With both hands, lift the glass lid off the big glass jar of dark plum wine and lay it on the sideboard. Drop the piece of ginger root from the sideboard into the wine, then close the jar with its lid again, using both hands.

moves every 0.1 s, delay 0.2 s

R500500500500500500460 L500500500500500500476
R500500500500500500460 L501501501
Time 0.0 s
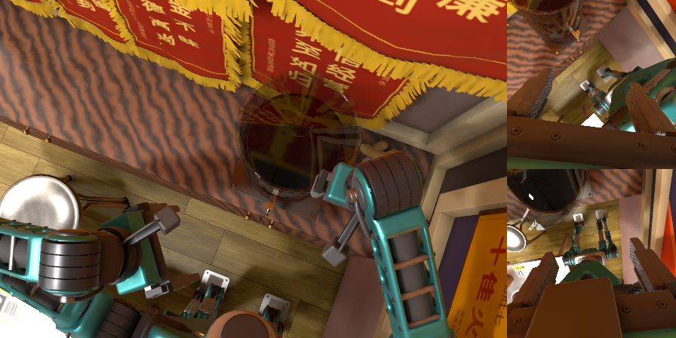C581 R535687267500600500593500463094e552667204 L471686251542590508530494405094e392684254

R500500500500500500460 L503502504500501499500
R500500500500500500460 L507504511501502498500
L513508520502503496500
L519512529502504494500
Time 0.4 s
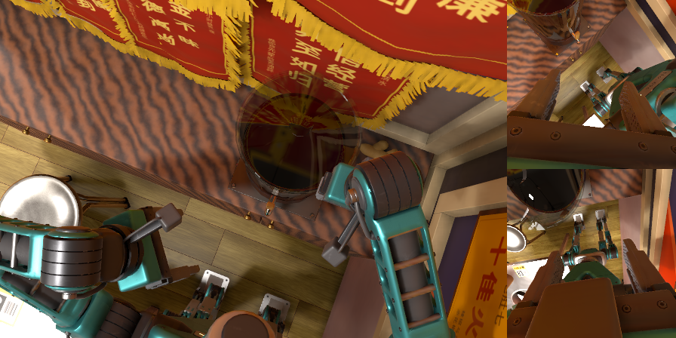C581 R535687267500600500593500463069e552667204 L473687253544590507529494404070e392685255

L524514536503506492500
L526515540503506491500e503514516
L527516540503506491500e503514515
L528516540504506490500e505515516
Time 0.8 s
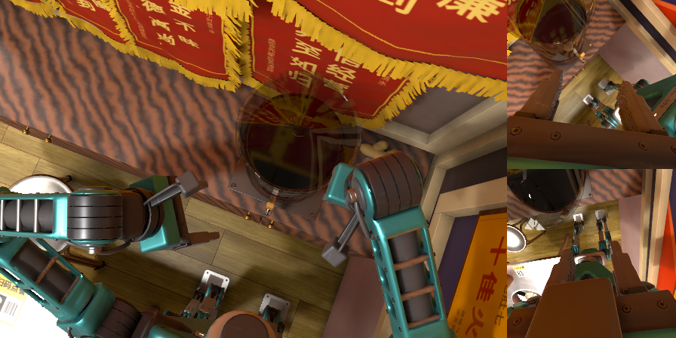C581 R535687267500600500593500463047e552667204 L483693268554584507521495402070e394690262

L528516541504506490500e507516517
L527516540503505491500e509515517
L527516539503505491500e511515517
L524514535503504491500e511514515
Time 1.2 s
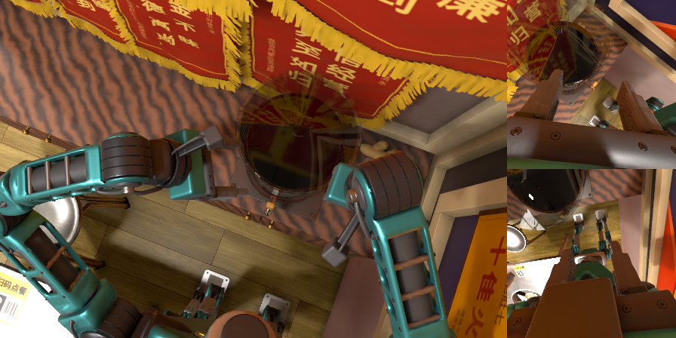C581 R535687267500600500593500463047e552667204 L495701285566575505511497401070e397696269

L520512530503503493500e510512512
R497500500500501501500 L514508521502502495500e508508508
R493502502500501504500 L508504511501501497500
R480503504501503509500 L503502504
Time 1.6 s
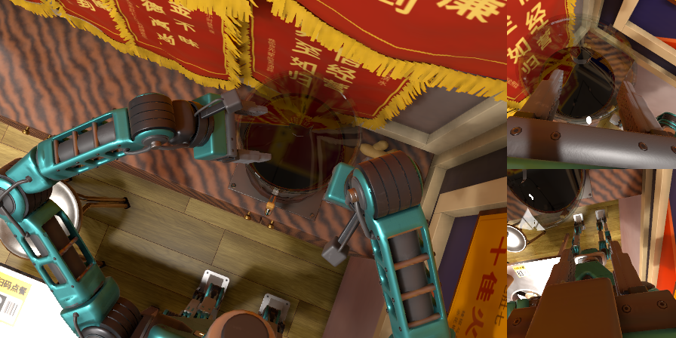C581 R535687267499600500593501463047e552667204 L505706299573568504505500400070e402702275

R465505507501507516500
R453504508500510522500e505502503 L500500500500500500500
R447501506498511526500e506502502
R445496502494512528500e507503503
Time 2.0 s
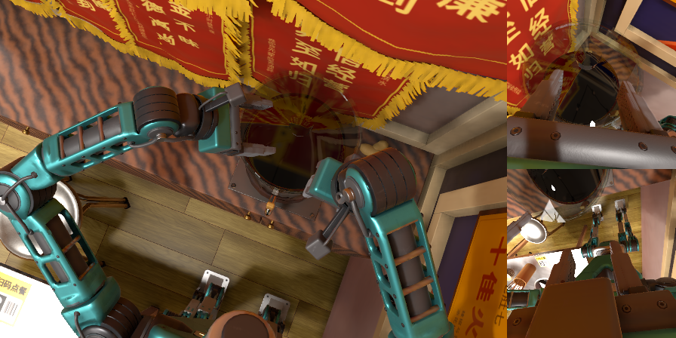C581 R521689269477597502586521454047e554668206 L505706300574567504505500400070e402702275

R446492499491514529500e508504503
R448489498488514528500e509504502
R450487497486514528500e509504502
R453489497485514527500e511504500
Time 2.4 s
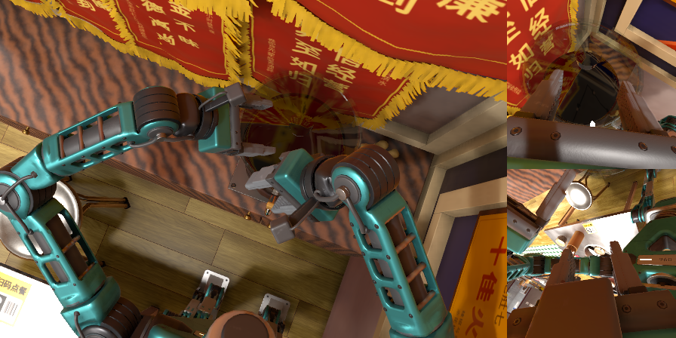C581 R497686270440580499561545435047e556670207 L505707300574567504505500400070e402702275

R455493498485515526500e513504498
R456495498488515525500e514502495
R456497497492515523500e513501494
R455499495494515521500e509501494
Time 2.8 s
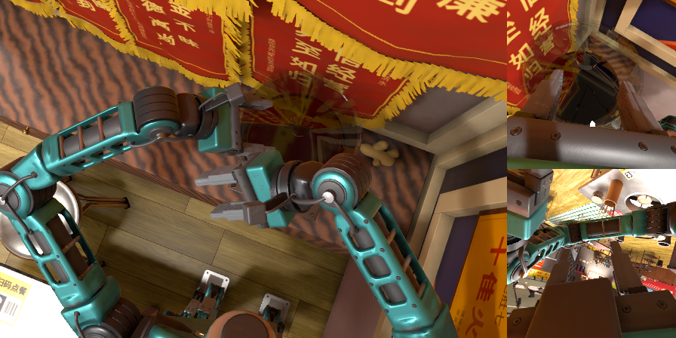C581 R477682269414551502526547415047e561671206 L505706300574567504505500400070e402702275

R456501494494515519500e505501497 L500500500
R461505497492517517500e501501500
R469509503488520516500
R481511510486522514500
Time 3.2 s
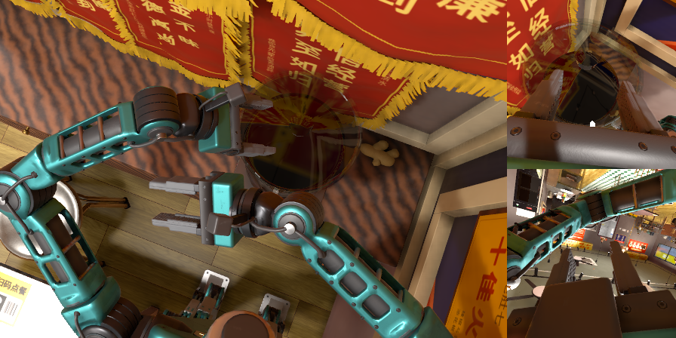C581 R458683267405525520492540409047e563671205 L505706300574567504505500400070e402702275

R491512516485523513500
R499511518484523513500
R505511518484523513500
R509510517483522514500
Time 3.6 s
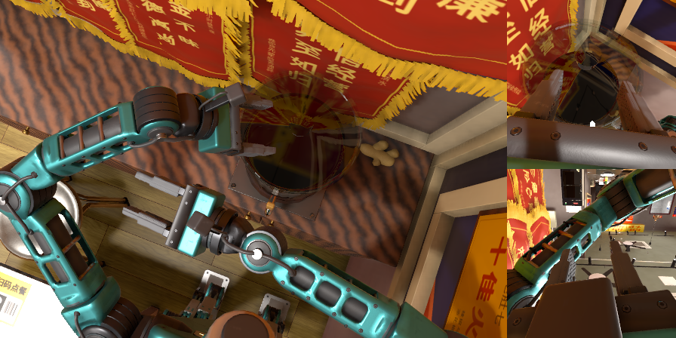C581 R452688273413513547455513412047e564674210 L505706300574567504505500400070e402702275

R512511515482522515500
R514513512481522516500
R516515509479522517500
R518518506478522517500
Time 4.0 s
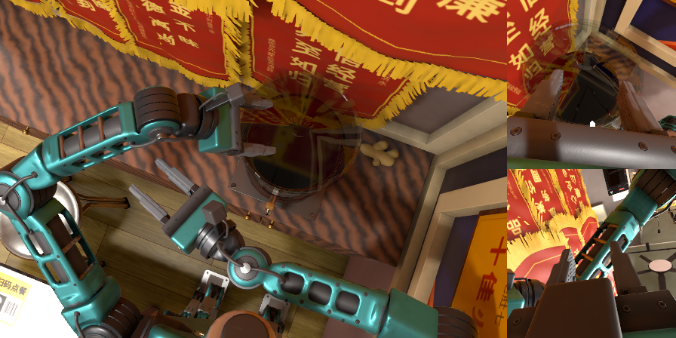C581 R457693279430512570429477433047e565680217 L505706300574567504505500400070e402702275

R520521503478521517500
R521522500478521517500
R523524498478522517500
R526524497479523517500
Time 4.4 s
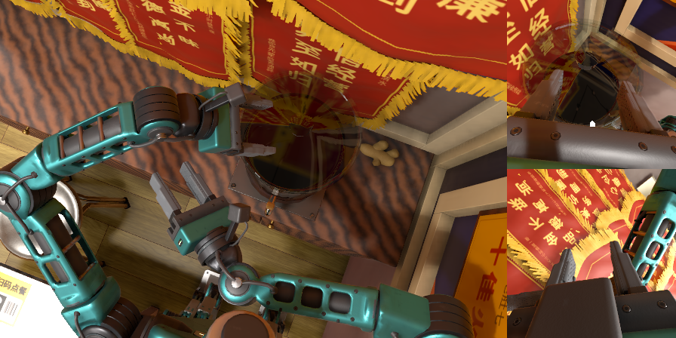C581 R466702280451522584425440472047e565682219 L505706300574567504505500400070e402702275

R529524496481523517500
R532523495483524517500
R534522494484526516500
R535520494486527516500
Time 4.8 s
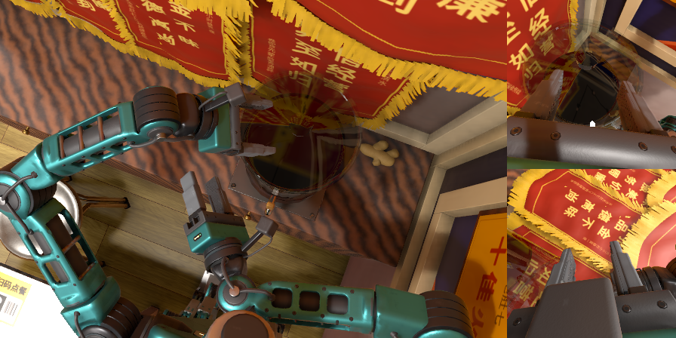C581 R479712278474538589442420517047e566684220 L505706300574567504505500400070e402702275

R536518494488528516500e503498497
R538516493491529516500e503497495
R539513491493529515500e504498496
R536511490494528513500e503498497
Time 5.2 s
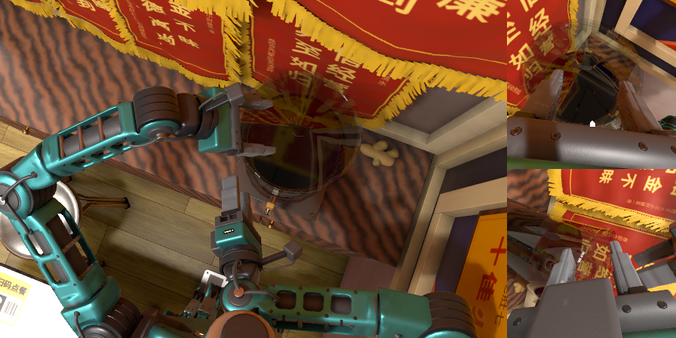C581 R495720275500551586478416550047e567683219 L505706300574567504505500400070e402702275

R532510491496527512500e501498497
R524507492498521509500
R515503495499512505500
R507501498499506502500
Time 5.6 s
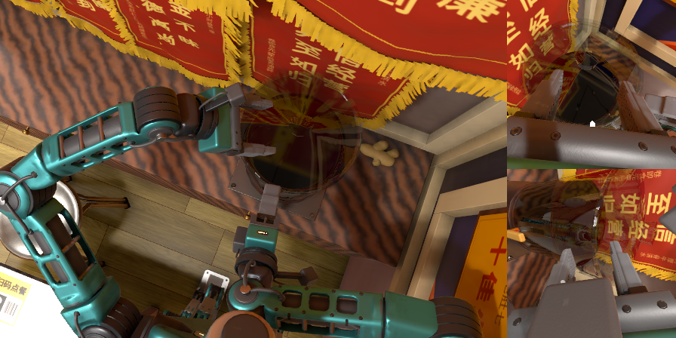C581 R509725271522558578514419556047e569683218 L505707300574567504505500400070e402702275

hold
hold
hold
hold
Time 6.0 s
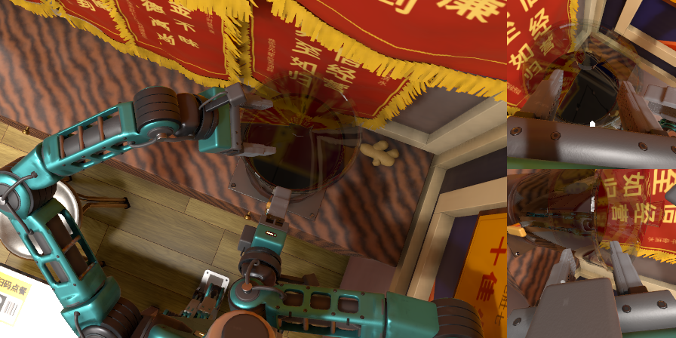C581 R510725271525559576519419556047e569683218 L505706300574567504505500400070e402702275

L502501501
R500500502 L504503502
R500500504 L510507503
R500501505 L516510505
R501501506 L520513507
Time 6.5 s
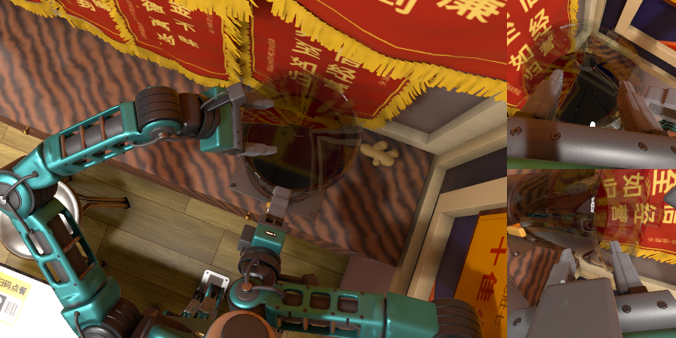C581 R510725271525559577519419556047e569683218 L507707300574567504505500400070e404702276

R501501506 L521514507
R501500506 L521511505
R500500506 L520508503
R500501506 L516505502
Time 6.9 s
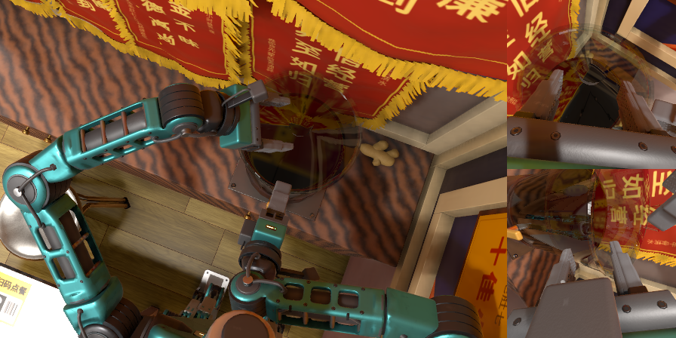C581 R511725274525559577519419556047e569684219 L516713303574567504505500400070e411703279

R500501506 L511503501
R500500504 L507502500
R500500502
L501500500
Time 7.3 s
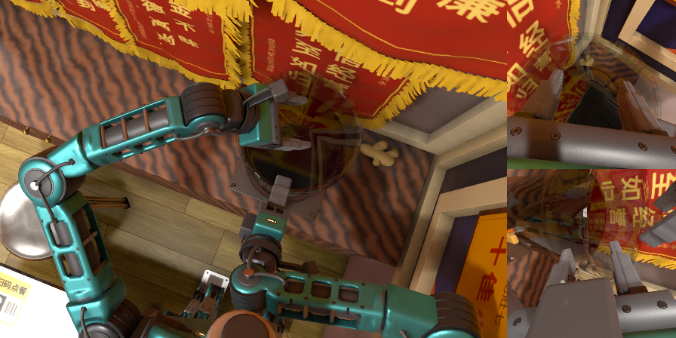C581 R511726276525559576519419556047e569685220 L522715303574567504505500400070e415703280

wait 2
L500500500500500500460
L500500500500500500460
L500500500500500500460
L500500500500500500460
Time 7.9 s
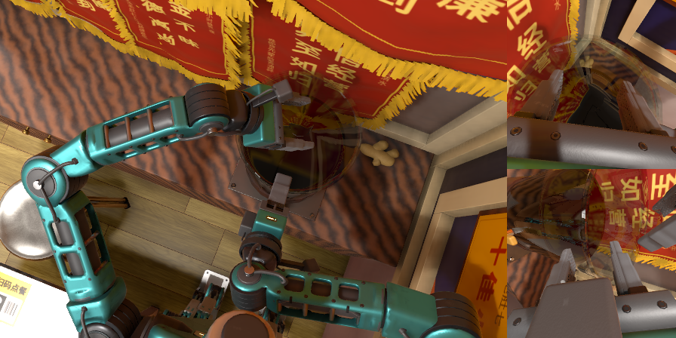C581 R511726277525559577519419556047e569685220 L523715303574567504505500400070e415703280

L500500500500500500460
L500500500500500500460
L500500500500500500460
L500500500500500500490
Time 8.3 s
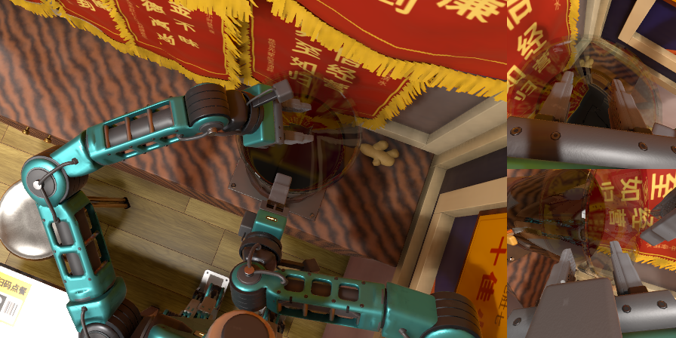C581 R511726277525559577519419556047e569685220 L523715303574567504505500400041e415703280

L499500500500500500490
L499500498500500500490
L499500497
L498500495
L498500495
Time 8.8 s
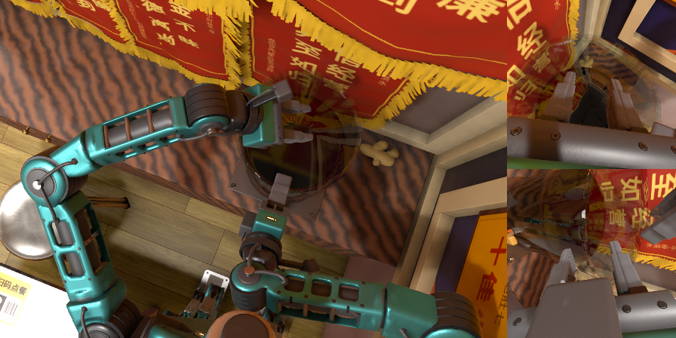C581 R511726277525559577519419556047e569685220 L522715303574567504505500400041e415703280

L499501495
L499501497
hold
hold
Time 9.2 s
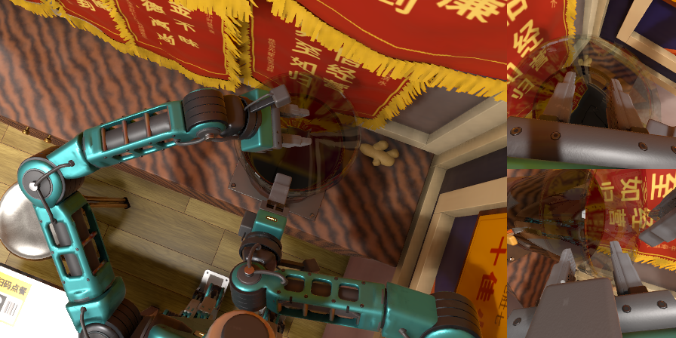C581 R511726277525559577519419556047e569685220 L522715301574567504505500400041e414702280

R500500500500500500497
hold
R500500500500500500497
hold
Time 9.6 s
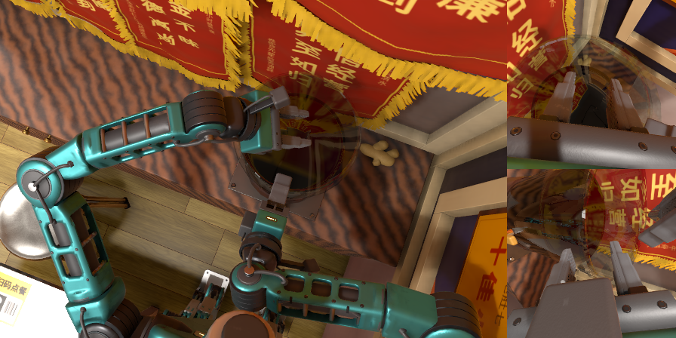C581 R511726277525559577519419556044e569685220 L522715301574567504505500400041e414702280

R500500501500500500497
hold
R500500500500500500497
hold
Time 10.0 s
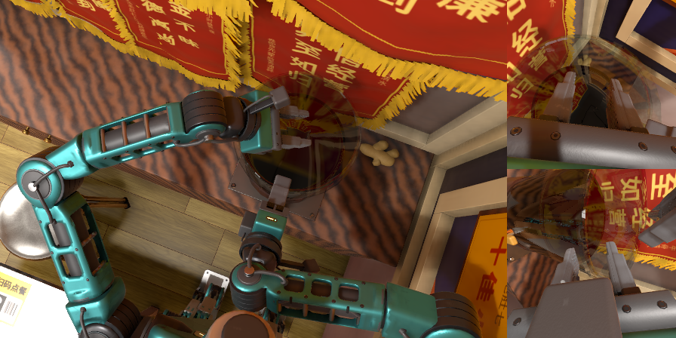C581 R511725277525559577519419556038e569685220 L522715301574567504505500400041e414703280

R500500500500500500497
hold
R500500500500500500497
hold
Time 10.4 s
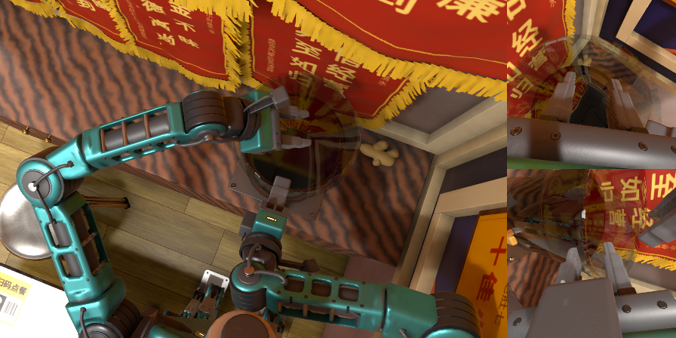C581 R511725277525559577519419556032e569685220 L522715301574567504505500400041e414703280

R500500500500500500497
hold
R500501500500500500497
hold
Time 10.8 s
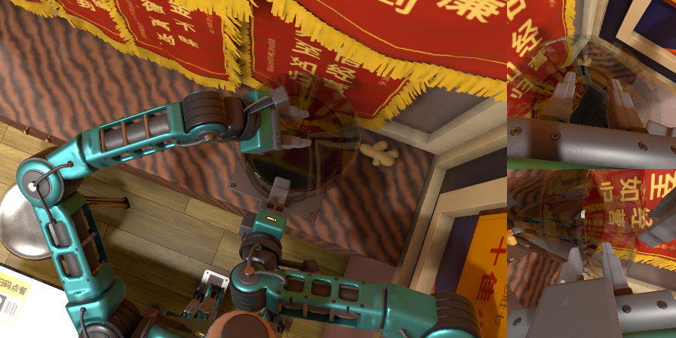C581 R511725277525559577519419556027e569685220 L522715301574567504505500400041e414703280

R500501500499500500500
R500500500 L500499500
R499498500 L500497500
R499493501 L499492501
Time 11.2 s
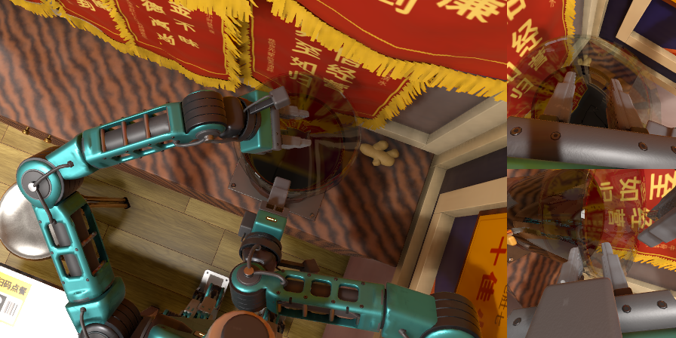C581 R511725277526559577519419556027e568685220 L522715301574567504505500400041e414703280

R498488501 L498486501
R496483501500499500500 L495480501
R492481502500497500500 L490477502501498499500
R486482504499495500500 L481479505501495499500
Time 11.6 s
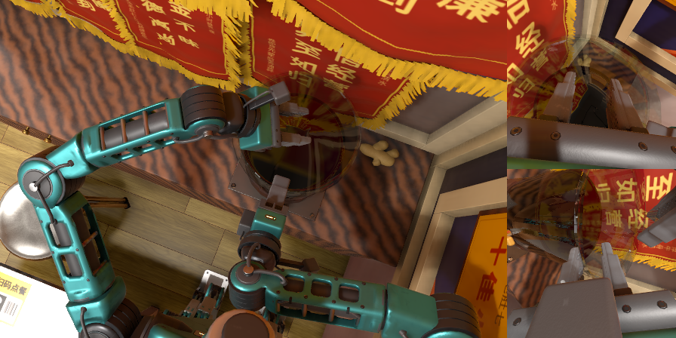C581 R510720277525559577518419556027e568683219 L521710301574567503505499400041e415701279

R479485506499492500500 L472482508501492499500e480493490
R473489508500489500500 L463486511501489499500e472495487
R469492509500487500500 L458489512501488499500
R467494511499486500500e488502508 L454492513500487500500
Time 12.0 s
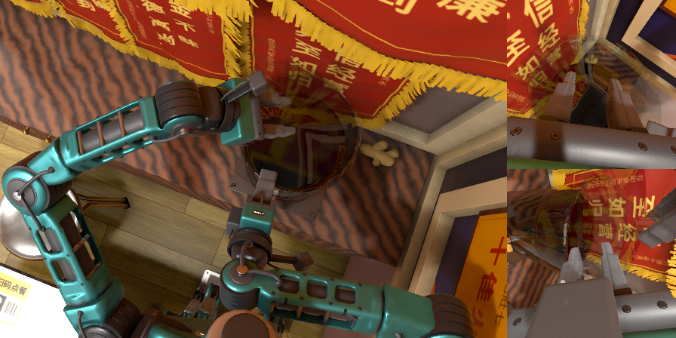C581 R501713280516559579511419557027e564682220 L509703305573567513517500401041e406698275

R466496512499486501500e487502509 L453494514500486500500
R465498512499486501500 L453495514500487500500
R465499513499487500500 L453497514500487500500
R465502514499488500500 L453500514500488500500
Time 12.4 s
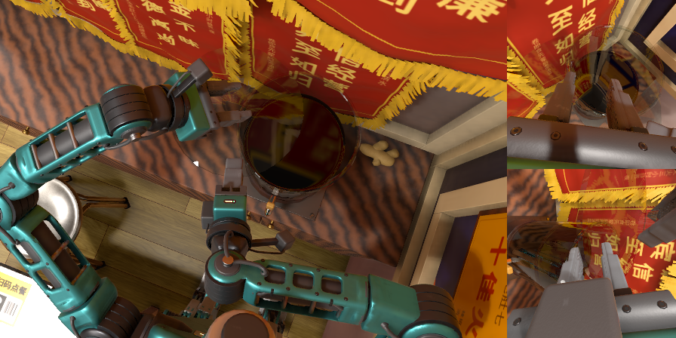C581 R486711285499559581499419559027e559683224 L489701312569567528537500407041e393701269

R464504515499488500500 L453502514500488500500
R465505515499488500500 L454503514501488500500
R467507515500488500500 L456504513501489499500e479512485
R471512513499490500500 L462510512500490500500
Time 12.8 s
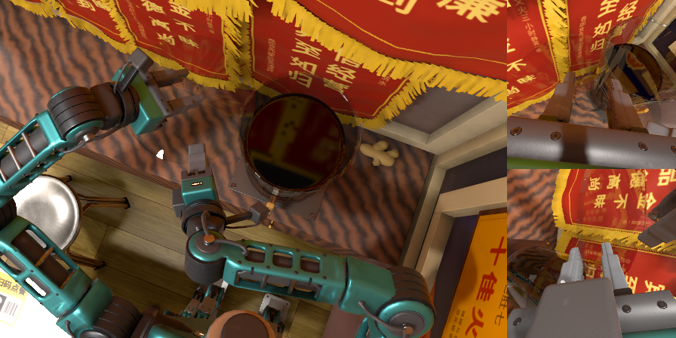C581 R470712292484559579487419558027e551688230 L468702318562567540554500416041e382707263

R477519510499492500500e488511510 L469517509500492500500
R485529507499494500500e495512509 L480528506500494500500
R493538504498496500500e500515510 L490537503499496500500
R499545501e503517510 L497544501
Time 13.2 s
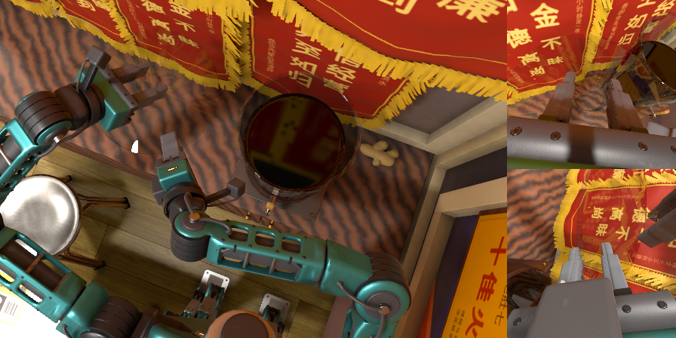C581 R460721297473559576480419556027e546693235 L454710323557567548565500424041e374714258

R502548500e504518509 L501547500499499499500
R503550499498499499500e503519509 L502549499
R503550499 L503548499
R503550498 L503548499499500500500
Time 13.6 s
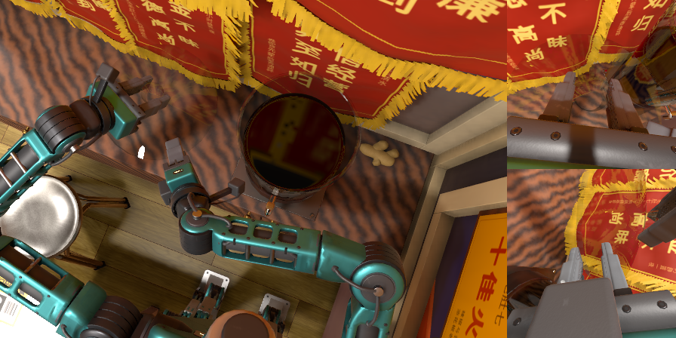C581 R460741298472560575479420556027e547701239 L453731323556567549567498425041e369723254

R502549498498500499500 L502548499
R502548499497499499500 L502547500498500499500
R502546499497499499500 L502545500
R503545498e496520506 L503543500499500499500
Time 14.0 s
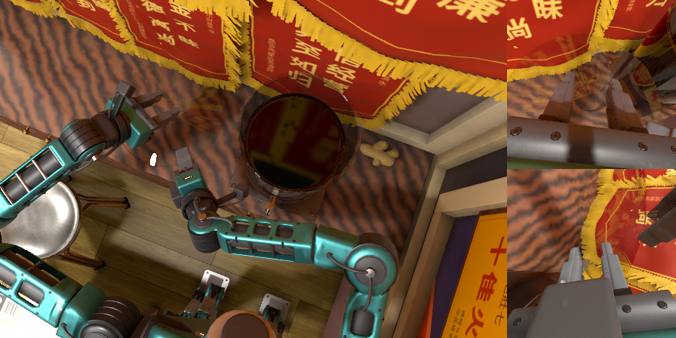C581 R461763297472561574478421557026e548712243 L454754323556568547567497426041e367729252

R502543498498500499500 L503542499499501499500
R501543498497500498500 L502542500498501499500
R502543499 L502541500
R502542499498500499500 L503540500499500500500
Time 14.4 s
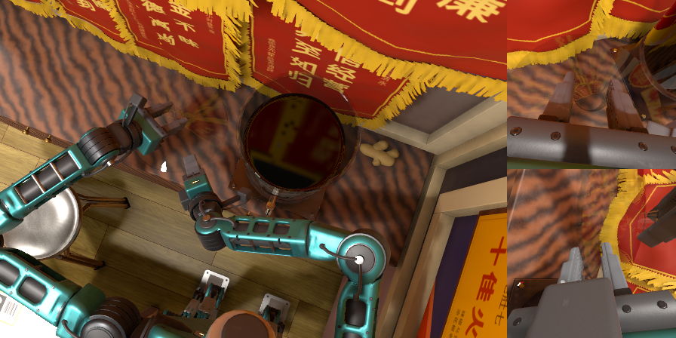C581 R463782297473563572478423559026e546722246 L455774323557568545566494425041e366732252

R502541499498500499500 L503539500499500500500e507500509
R502537499498500499500 L502535500499500499500e508499510
R501531499498500499500 L501529500499500499500
R501525499 L501522500
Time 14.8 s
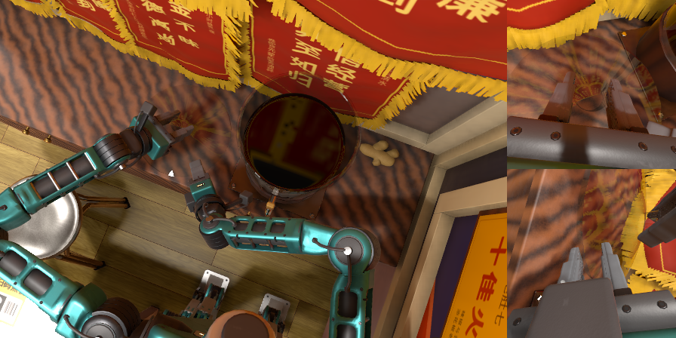C581 R464800297473564572478424561026e544734247 L456792323557569544566493425041e369732256

R500519499 L501517500
R500514499 L500511500
R500509499 L500506500
R500505499e502508499 L500503500
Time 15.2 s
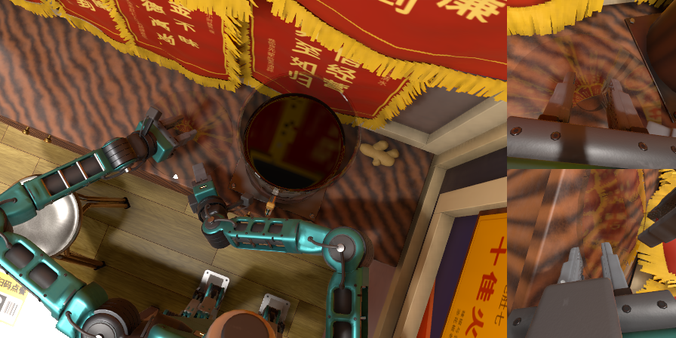C581 R464809297474565571478424561026e543740247 L457801323558569544566492425041e371733259

R500503499e502509499
Re503506499
hold
hold
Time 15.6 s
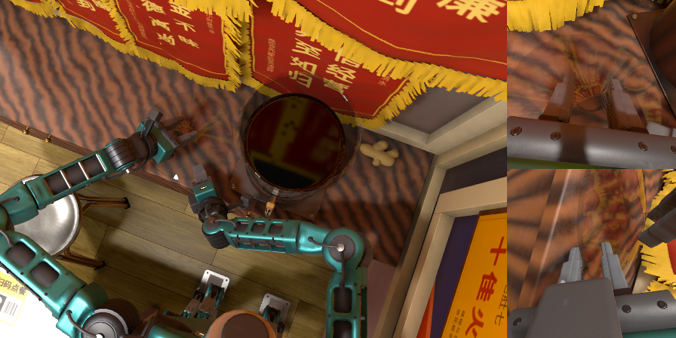C581 R464810297474565571478424561026e544744247 L457802323558569544566493425041e371734259

R500501500499500499513
hold
hold
hold
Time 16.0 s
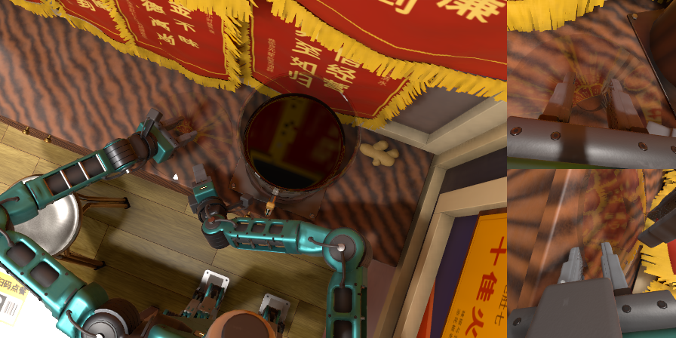C581 R464811297474565571478424561029e544744247 L457802324557569544566493425041e371734259

hold
R502500500
hold
R502498498
R503495496 L500499499
R504492494 L501500498502500500500
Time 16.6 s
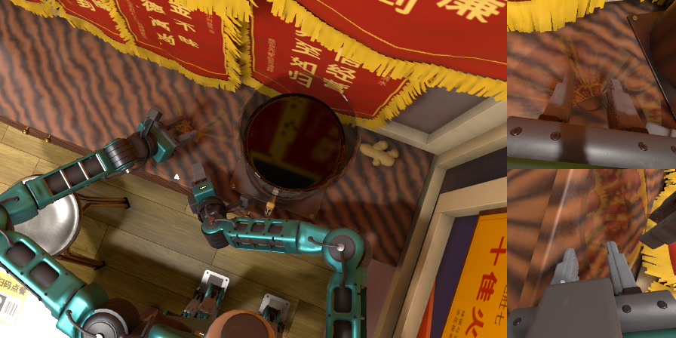C581 R463811297474566571477424561039e544744247 L457802324558569544566492425041e371734259

R504490492 L501502498503500501500
R504489492 L500503498504500501500
R503490492 L501503497504500502500
R503492493 L501503497503500501500
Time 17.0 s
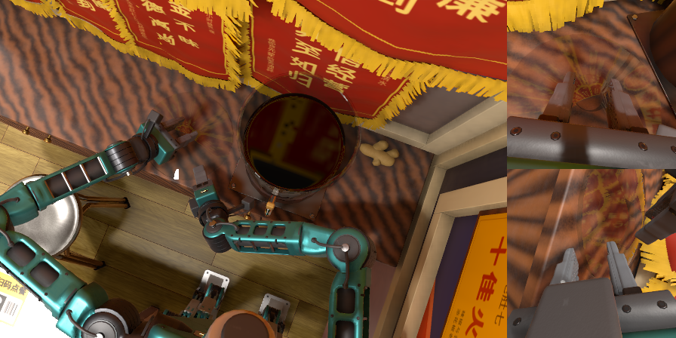C581 R465807293474566571477425562039e547741247 L457803323557568546566495425041e371735259

R502495495 L501501498502501500500
R501497497
hold
L500499500
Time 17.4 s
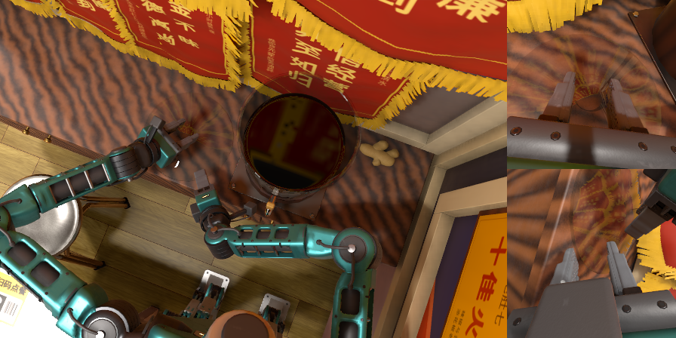C581 R466804291474566571477425562039e548740247 L457804322556567549566499425041e371735259

hold
R500500500499500500540 L500500500501500500529
R499501499499499502540
R498501497498499504540
R494503491495497509540
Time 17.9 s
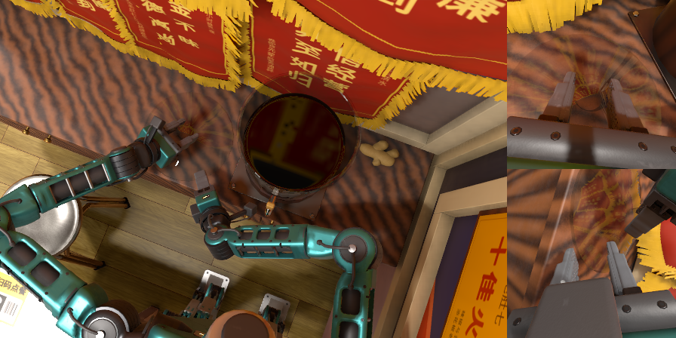C581 R466804291474566570477425562039e549740246 L457804323556567549566500425041e371736259

R489504485492495515540
R485504480488494521535 L500500500500499500500
R481504476486493525500 L500501500
R479501474485492529500
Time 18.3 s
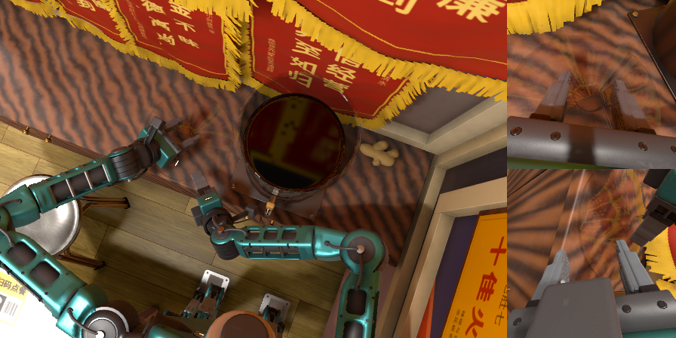C581 R462805286458566562487428568071e556746244 L457804323556567549566500425061e371736259

R478496474485493530500 L499500499
R477489475487494531500 L498499498
R477482475488496532500 L496497497
R479470480491500532500 L493495494
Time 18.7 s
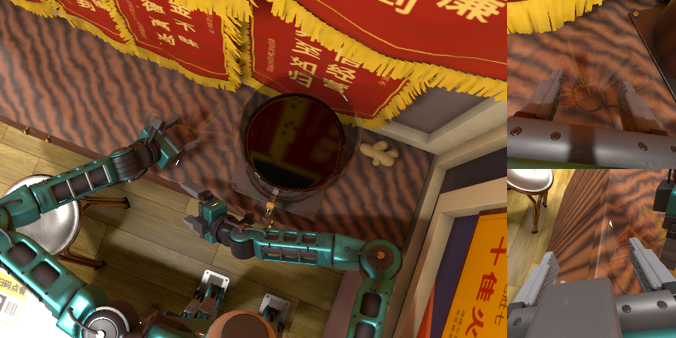C581 R453805275426552542507444582092e565762237 L457804322556567549566500425070e371736258

R483458486495505529500 L491492492
R492449494500511522500 L489490490
R501443503503517516500 L487490488
R509442509505520511500e476533474 L486490488
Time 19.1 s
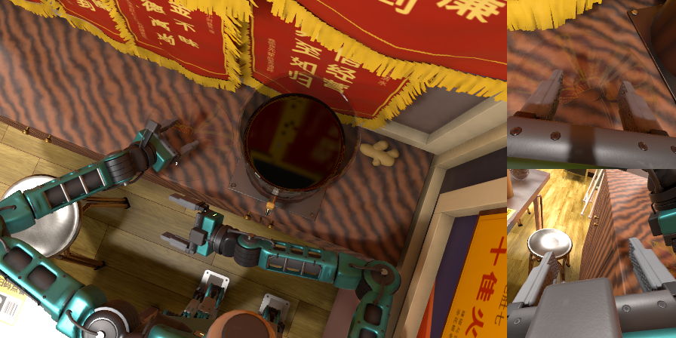C581 R445790267411519541532462587092e564784222 L454802320556567550566500425070e367735253

R515444512506521507500 L487490489
R521445514507522504500 L489490490
R526448515506522502500 L490491491
R530450515506522501500 L493494494
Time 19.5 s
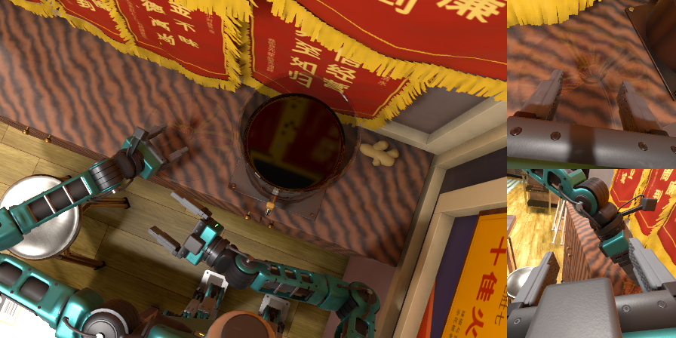C581 R450765271425502567561462570092e553795214 L448797314556567549566500425070e362736243

R532451515506522500500 L495497496
R535453515505522499500e479489518 L498498498
R538455515505522499500
R542456515504522498500
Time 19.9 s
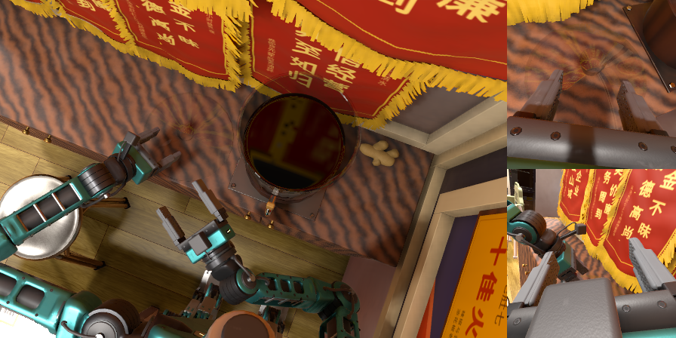C581 R463743277452495587580458542092e543794218 L445795312556567549566500425070e360737239

R545458514503521498500
R547461513503521499500
R550464513503520499500
R553467512502519499500
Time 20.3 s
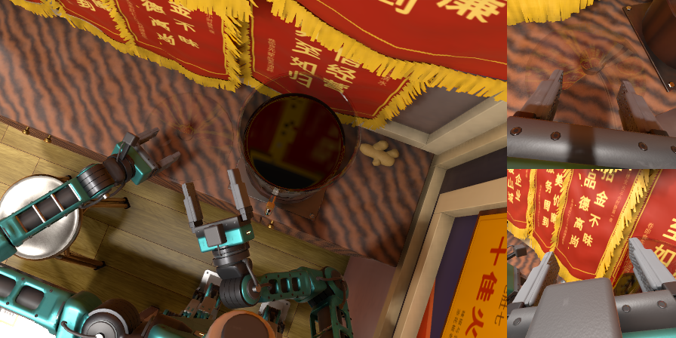C581 R483724284482490598588454512092e538786227 L445794312556567549566500425070e360737239

R555471511500519499500e509478517
R556475510499518499500
R558479510498516499500
R560485509497515500500
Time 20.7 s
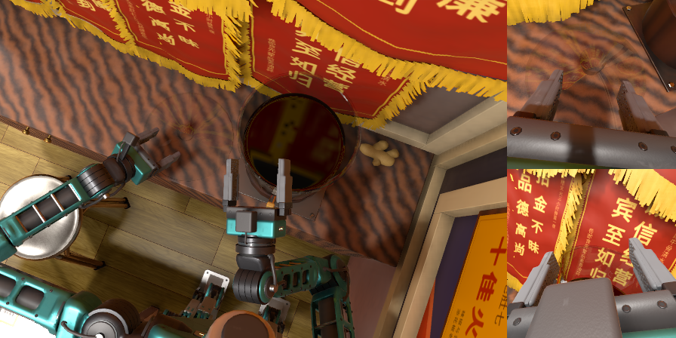C581 R507710289511489599587453485092e541777234 L445794312556567549566500425070e360737239

R561490509495514501500
R561497508493512501500
R561504507492510502500
R560512506490508503500
